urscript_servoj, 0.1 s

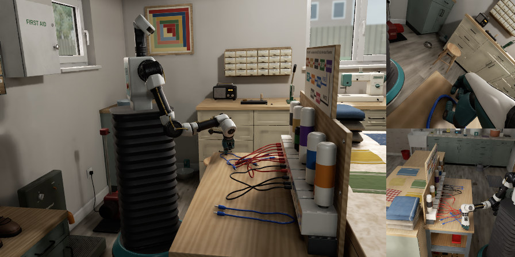R joints 10 11 90 45 -85 -67, 430 -202 -5, 0 0 -100, 37 93 0, 8, tips 18 30 106, 18 63 107, 6 44 74, -10 40 66, -21 39 59. Torso joints 425. Base. Camera -342 -1928 593, 31 93 -22, 95 -32 -4
servoj([0.1774, 0.1940, 1.5672, 0.7848, -1.4873, -1.1653])
rq_move(233)
set_thumb([0.018, 0.030, 0.106])
set_index([0.018, 0.063, 0.107])
set_middle([0.006, 0.044, 0.074])
set_ring([-0.010, 0.040, 0.066])
set_little([-0.021, 0.039, 0.059])
set_torso([0.425])
set_base([0.000, 0.000, 0.0000])

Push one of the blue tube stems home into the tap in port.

servoj([0.1771, 0.1930, 1.5623, 0.7829, -1.4836, -1.1670])
rq_move(235)
set_thumb([0.018, 0.032, 0.106])
set_index([0.018, 0.062, 0.108])
set_middle([0.006, 0.044, 0.075])
set_ring([-0.010, 0.040, 0.067])
